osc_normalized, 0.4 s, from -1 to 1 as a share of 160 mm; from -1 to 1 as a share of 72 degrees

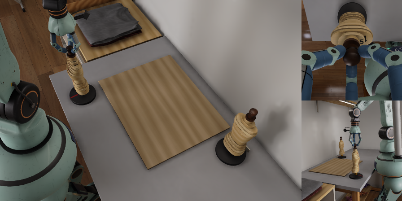R 261 157 284, 1 0 -100, -70 -72 -1, 21, tips 0 -18 146, 16 10 146, -16 9 146. Base. Camera -44 -592 961, 43 43 -80, 73 -68 2

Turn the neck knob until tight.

[0.000, 0.000, 0.002, 0.000, 0.000, 0.000, 0.60, 0.000, -0.063, 0.015, 0.080, 0.044, 0.032, -0.075, 0.051, 0.030, 0.000, 0.000, 0.000]
